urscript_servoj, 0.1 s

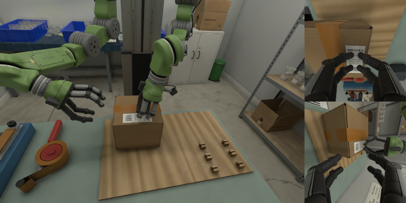R joints 31 4 61 35 131 -165 -22, 509 -244 1017, 5 82 -57, 4 57 82, 65, tips 18 -41 147, 18 40 147, -18 40 147, -18 -40 147. L joints -26 7 51 57 143 137 -24, 508 -73 973, -1 -26 -97, 100 -5 0, 8, tips 18 13 146, 18 -11 146, -18 -12 146, -18 12 146. Torso joints 767. Base. Camera 917 -145 1365, -76 19 -62, 19 98 7
servoj([0.5464, 0.0616, 1.0641, 0.6151, 2.2880, -2.8842, -0.3911]) # right
rq_move(124) # right
set_thumb([0.018, -0.041, 0.147]) # right
set_index([0.018, 0.040, 0.147]) # right
set_middle([-0.018, 0.040, 0.147]) # right
set_ring([-0.018, -0.040, 0.147]) # right
servoj([-0.4480, 0.1168, 0.8840, 0.9901, 2.4890, 2.3908, -0.4213]) # left
rq_move(238) # left
set_thumb([0.018, 0.013, 0.146]) # left
set_index([0.018, -0.011, 0.146]) # left
set_middle([-0.018, -0.012, 0.146]) # left
set_ring([-0.018, 0.012, 0.146]) # left
set_torso([0.767])
set_base([0.000, 0.000, 0.0000])

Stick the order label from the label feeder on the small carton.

servoj([0.5653, 0.0908, 1.1260, 0.4871, 2.2446, -2.8637, -0.4590]) # right
rq_move(114) # right
set_thumb([0.018, -0.043, 0.147]) # right
set_index([0.018, 0.043, 0.147]) # right
set_middle([-0.018, 0.043, 0.147]) # right
set_ring([-0.018, -0.043, 0.147]) # right
servoj([-0.4910, 0.1662, 0.8328, 0.9858, 2.5031, 2.3638, -0.3638]) # left
rq_move(232) # left
set_thumb([0.018, 0.014, 0.147]) # left
set_index([0.018, -0.014, 0.146]) # left
set_middle([-0.018, -0.014, 0.147]) # left
set_ring([-0.018, 0.014, 0.147]) # left
set_torso([0.769])
set_base([0.000, 0.000, -0.0003])
